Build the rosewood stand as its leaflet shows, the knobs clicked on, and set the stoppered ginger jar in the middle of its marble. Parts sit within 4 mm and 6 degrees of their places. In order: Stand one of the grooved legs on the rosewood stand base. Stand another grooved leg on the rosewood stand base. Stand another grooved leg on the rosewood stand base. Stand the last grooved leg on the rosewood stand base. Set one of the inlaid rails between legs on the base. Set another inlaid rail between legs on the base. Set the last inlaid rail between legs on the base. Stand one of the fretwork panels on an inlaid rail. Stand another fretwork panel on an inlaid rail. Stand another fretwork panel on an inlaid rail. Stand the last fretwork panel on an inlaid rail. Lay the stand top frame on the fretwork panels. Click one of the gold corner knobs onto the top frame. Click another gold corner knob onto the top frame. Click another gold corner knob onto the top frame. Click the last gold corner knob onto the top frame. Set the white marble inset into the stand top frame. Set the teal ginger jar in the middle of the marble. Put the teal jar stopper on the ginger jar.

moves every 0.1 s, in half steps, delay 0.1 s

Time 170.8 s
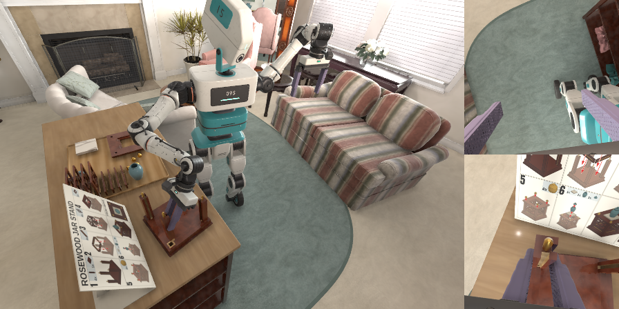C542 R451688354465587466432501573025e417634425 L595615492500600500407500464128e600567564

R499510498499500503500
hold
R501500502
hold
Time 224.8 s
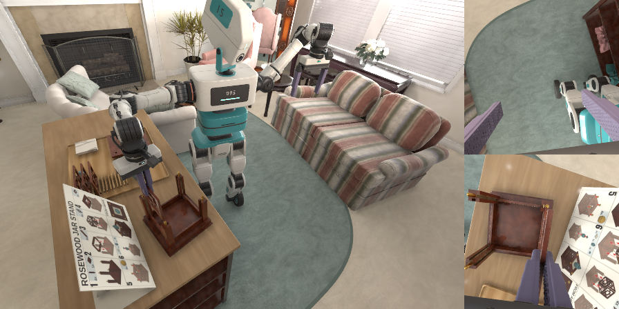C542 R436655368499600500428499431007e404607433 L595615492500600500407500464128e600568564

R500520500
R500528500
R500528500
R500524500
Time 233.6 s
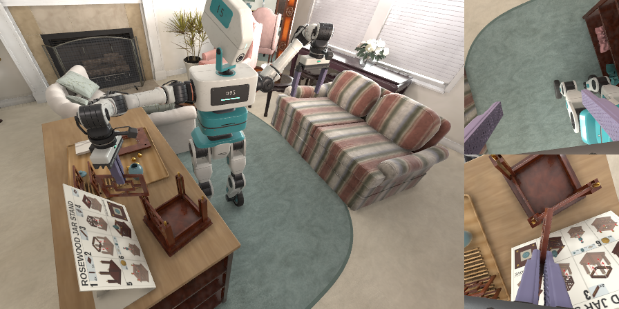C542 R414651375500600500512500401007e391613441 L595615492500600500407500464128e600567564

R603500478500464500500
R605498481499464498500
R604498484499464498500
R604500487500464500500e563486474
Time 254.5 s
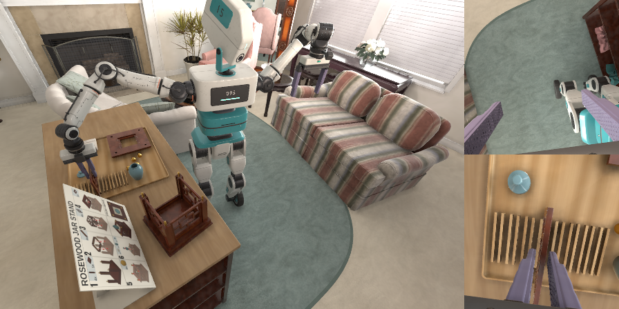C542 R341707429500600500587500550020e368602488 L595615492500600500407500464128e600568564

hold
hold
hold
R510462497500494500500
R523426492500488500500
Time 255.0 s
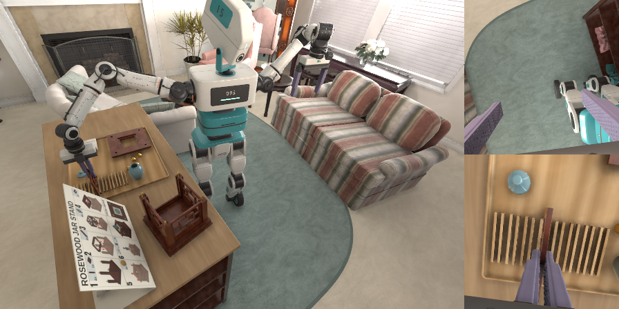C542 R341707429500600500587500550007e368602488 L595615492500600500407500464128e600568564

R548416489502474499500
R566422479502464499500
R577430474502458499500
R581434474501456497500
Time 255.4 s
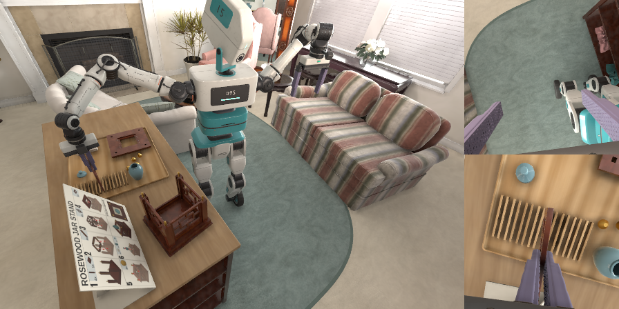C542 R348692426499600500579500562007e370595492 L595615492500600500407500464128e600568564

R584434475499456498500
R583434473499456498500
R583436473502456499500e506490486
R585438472502454499500
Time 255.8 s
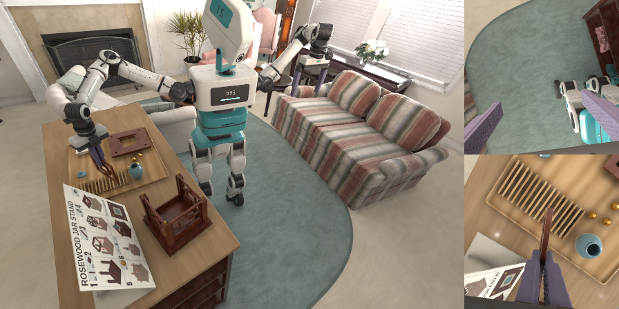C542 R366677421499600500553500585007e371591493 L595615492500600500407500464128e600568564

R588442470499452498500
R591446471501452497500
R593452470501450497500
R596460468501448497500
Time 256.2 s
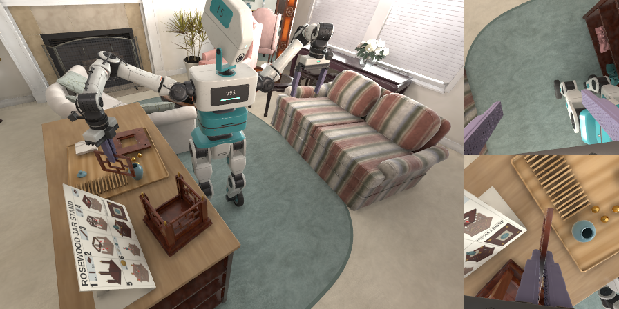C542 R388662414499600500515500599007e372591486 L595615492500600500407500464128e600568564

R598466467499448498500e518498439
R600470466499446498500e530478441
R601472465499444498500
R603478464499446498500
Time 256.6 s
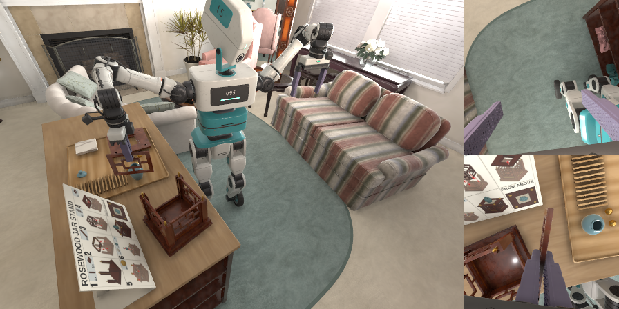C542 R407655408499600501480499598007e376590473 L595615492500600500407500464128e600568564

R597486465498450496500
R588496470498454496500
R565512478498464496500
R544526484499478498500
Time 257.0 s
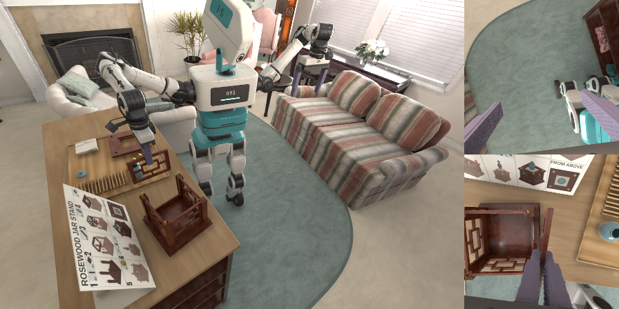C542 R431651400499600501439498579007e388582461 L595615492500600500407500464128e600568564

R522518491499490498500
R507506496497496499500
hold
hold
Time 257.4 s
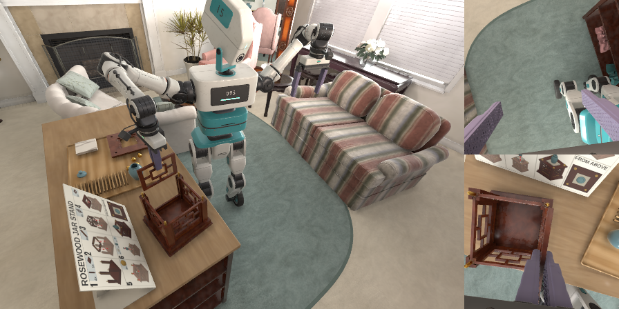C542 R437655398499600500431499572007e392582457 L595615492500600500407500464128e600568564

hold
hold
R496504500
R495512498501500497500
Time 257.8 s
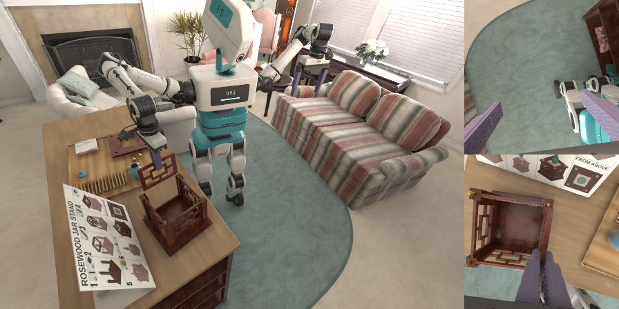C542 R437655398499600500431500572007e391582458 L595615492500600500407500464128e600568564

R497522499
R497530499
R500528500
R501524502
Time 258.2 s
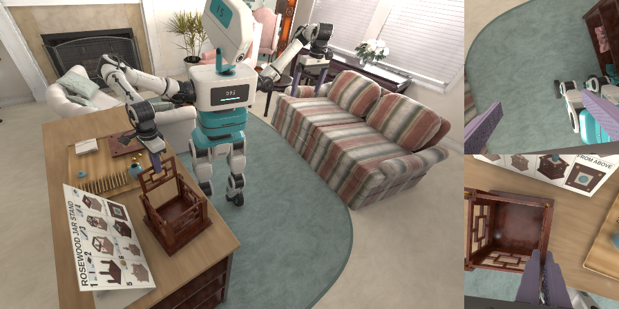C542 R436660398501600501431500572007e390584457 L595615492500600500407500464128e600568564

R500524500
R500530500
R500546500
R500564500
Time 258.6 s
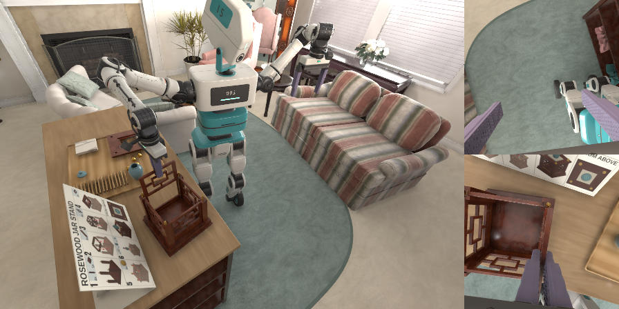C542 R436667398501600500431500572007e390585456 L595615492500600500407500464128e600568564

R500578500
R500582500
R500574500
R500560500
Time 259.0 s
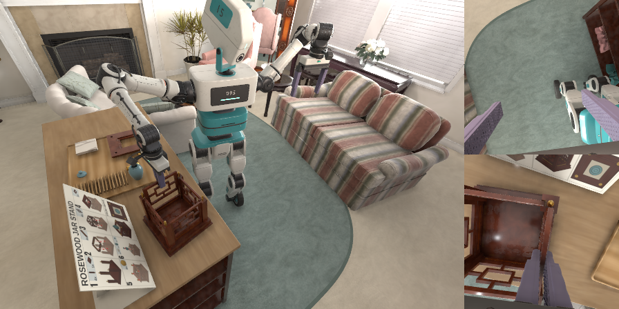C542 R436684398500600501431500572007e390590452 L595615492500600500407500464128e600568564

R500540500
R500526500500500500513
hold
R500502500
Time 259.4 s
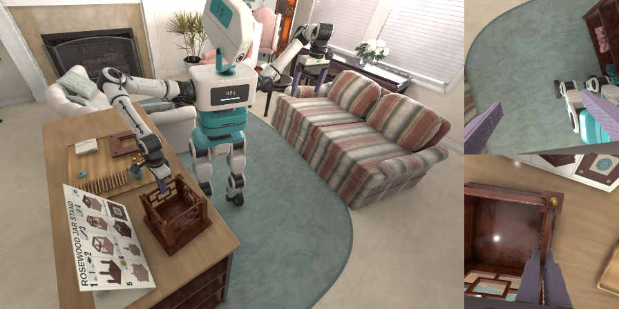C542 R436692398500600501431500572007e391593449 L595615492500600500407500464128e600568564

hold
hold
hold
R500466500
R500434500
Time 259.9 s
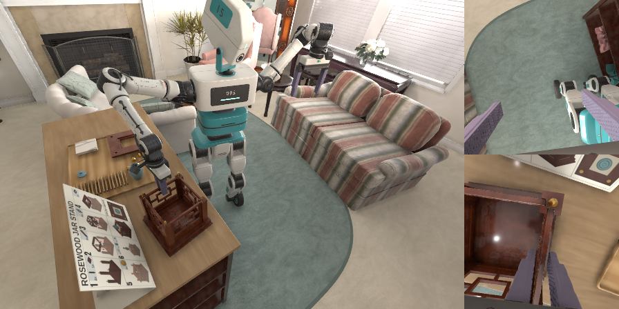C542 R436692398500600501431500572020e391593449 L595615492500600500407500464128e600568564

R500424500
R500434500
R500460500
R500488500
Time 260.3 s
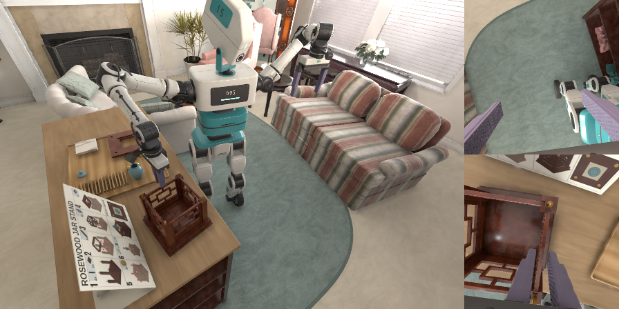C542 R436678398501600500431500572020e389589453 L595615492500600500407500464128e600568564

hold
hold
B500500499
R500500500 B500500493
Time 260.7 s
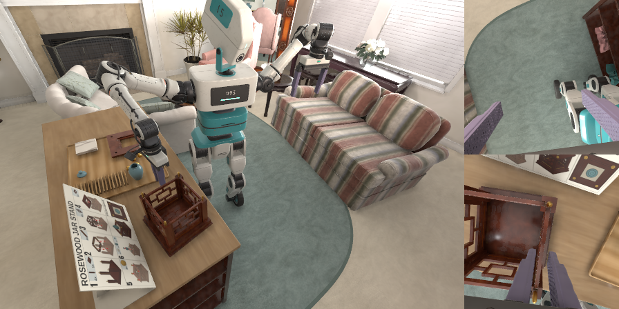C542 R436676398501600501431500572020e389588454 L595615492500600500407500464128e600568564

B500500482
B500500468
R498500501 L499500498 B500500456
R496500502500502500500 B500500446
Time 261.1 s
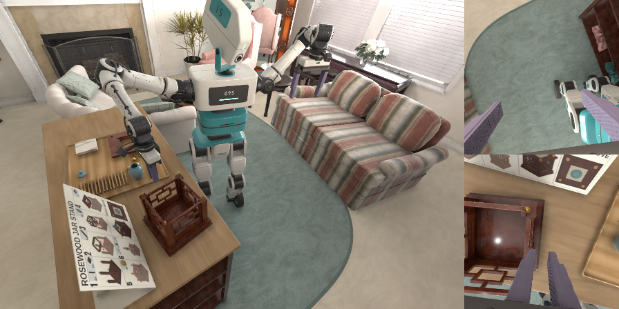C542 R426676403500600501436500577020e385588459 L592615484500600500404500471128e602568558

L497500499 B500500438
B500500432
B500500428
B500500426
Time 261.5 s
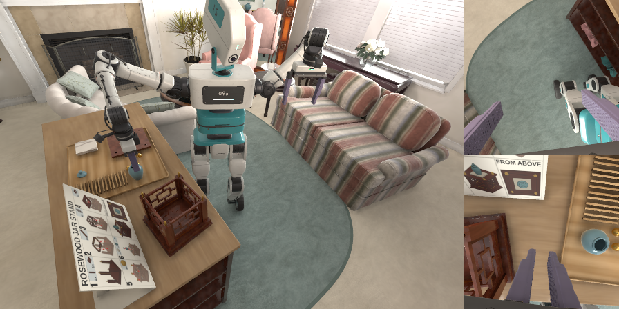C542 R402676418501600500453500588020e373589481 L580615466500600500400500490128e605567537

B500500427
B500500431
B500500437
R500500500 B500500445
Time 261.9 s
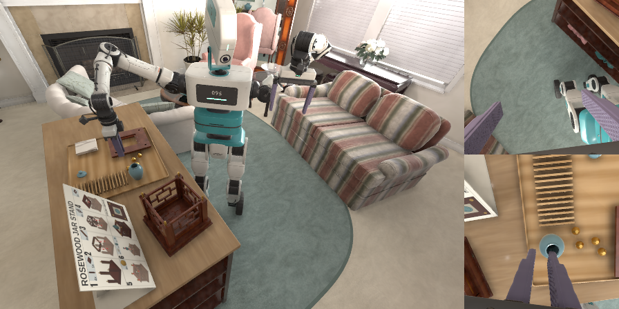C542 R381676438501600500472500596020e365589509 L565615450500600500401500510128e603567512

B500500454
L502500499 B500500465
R502500499 B500500478
B500500491
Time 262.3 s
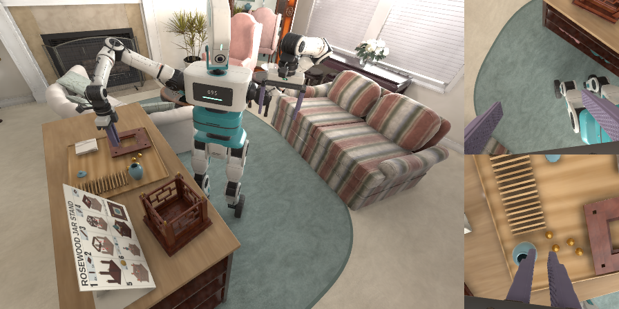C542 R368676457501600500487500599020e363589528 L552615439500600500403500525128e599567496

R503500496 L503500501
R501500497
hold
hold
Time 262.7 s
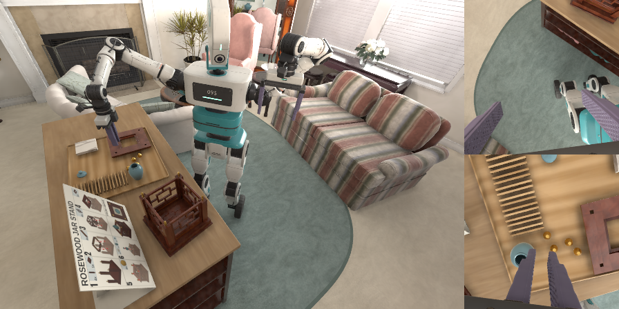C542 R368676457501600500487500599020e363588529 L552615439500600500403500526128e599568494

R494520528500494500540
R490542555500486500540
R486552568500482500540
R484556574500480500540
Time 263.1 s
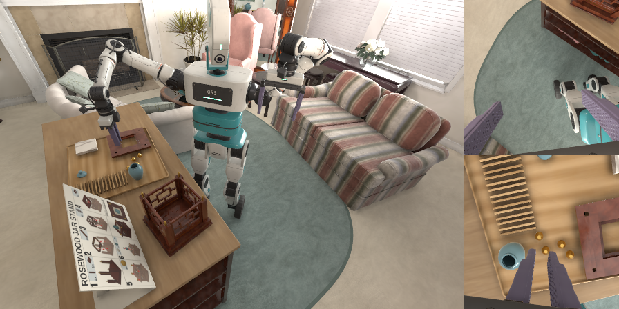C542 R366682465501600500481500598020e361592535 L552615439500600500403500526128e599568494

R488554572501480502540e486564573
R490550564501482502540e500530556
R489548566503482501525e514482540
R487552574503482501500e522456534
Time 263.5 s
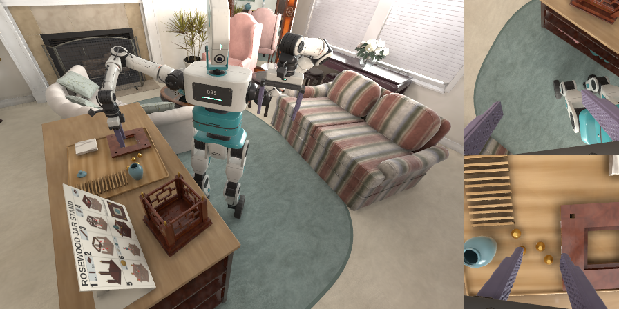C542 R364694480501600500466501594060e358604550 L551615439500600500403500526128e599568494

R487558574503482501500
R487558570500482500500
R489556557500486500500
R493554539501490502500
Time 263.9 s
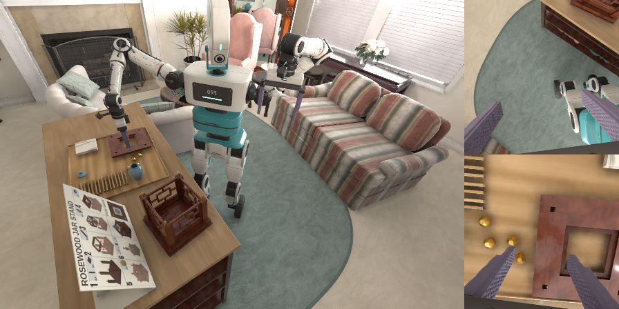C542 R361707495500600500454500589085e362596556 L551615439500600500403500526128e599568494

R496542522503494501500
R497518508
hold
hold
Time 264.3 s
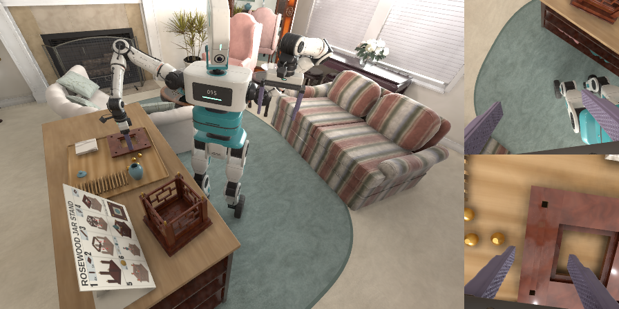C542 R360713499500600501450500587085e362597556 L551615439500600500403500526128e599568494

hold
Re499506507
Re499520519
Re497532524
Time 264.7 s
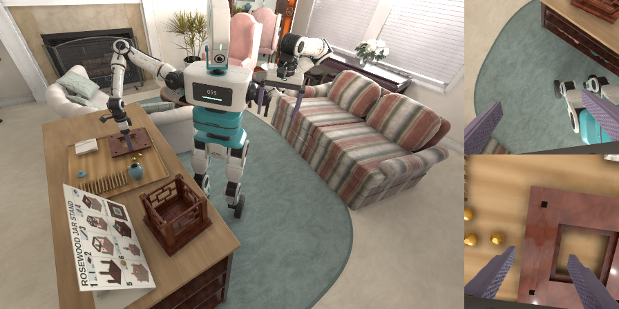C542 R360713499500600501450499587085e361598557 L552615439500600500403500526128e599568494

Re497534524
Re498532522
Re499528519
Re499528519
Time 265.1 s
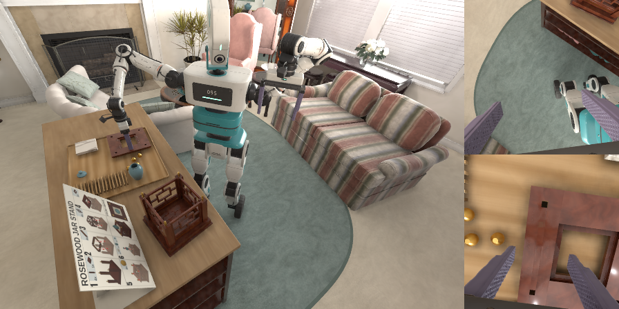C542 R360713499500600501450499587085e361605562 L551615439500600500403500526128e599568494

Re499526516
R500502500e500528518
Re500528513
Re500524513
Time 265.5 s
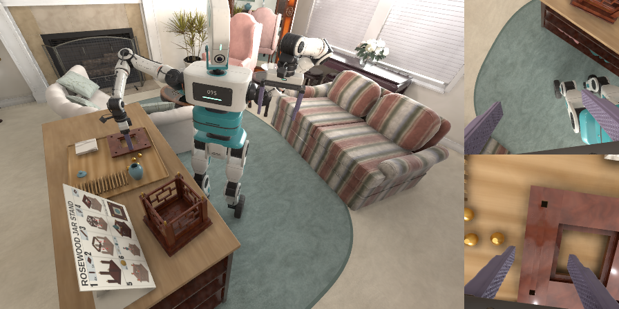C542 R360713499500600501450499587085e361611566 L552615439500600500403500526128e599568494

Re501524511
Re502524512
Re502522512
Re501520511
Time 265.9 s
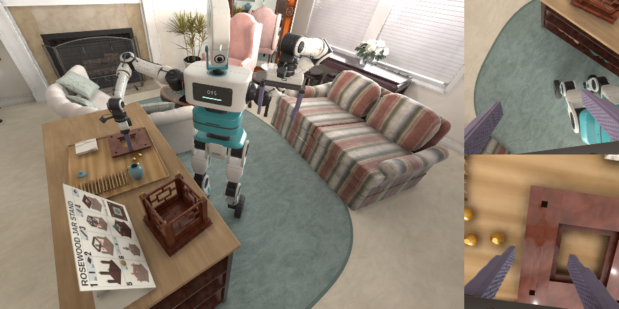C542 R360713499500600501450499587085e361617568 L552615439500600500403500526128e599568494

R500500500e501522506
Re502522508
Re502524508
Re503524510
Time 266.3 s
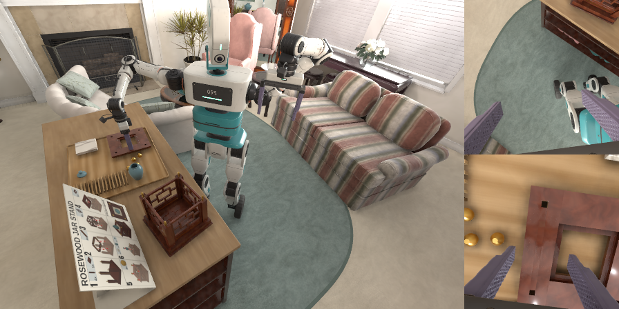C542 R360713499500600501450499587085e361621570 L552615439500600500403500526128e599568494

Re505524509 Le498500501
Re506526508
Re505526506
Re505528504
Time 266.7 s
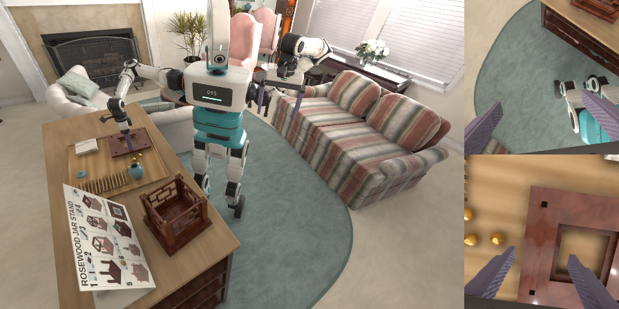C542 R360713499500600501450499587085e362627572 L551615439500600500403500526128e598568494

hold
hold
hold
R500522500
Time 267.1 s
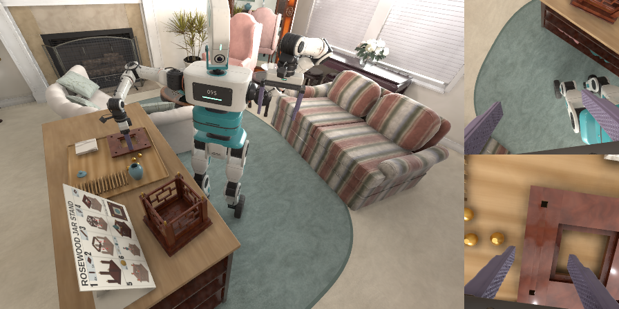C542 R360713499500600501450499587085e363631572 L552615439500600500403500526128e599567494

R500542500
R501550502498498501500
R503544501
R500526500
